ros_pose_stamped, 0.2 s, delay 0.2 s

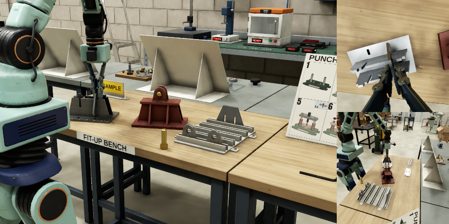R 437 116 99, 0 -1 -100, 39 -92 1, 5. Base. Camera -620 -918 470, 79 53 -29, 56 -83 1
pose: {position: {x: 0.4365, y: 0.1156, z: 0.0988}, orientation: {x: 0.980, y: 0.200, z: -0.002, w: 0.004}}
gripper: {position: 0.0055}
base: {forward: 0.0000, left: 0.0000, turn_left: 0.000}

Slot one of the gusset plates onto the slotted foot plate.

pose: {position: {x: 0.4357, y: 0.1157, z: 0.0899}, orientation: {x: 0.980, y: 0.200, z: -0.002, w: 0.004}}
gripper: {position: 0.0000}
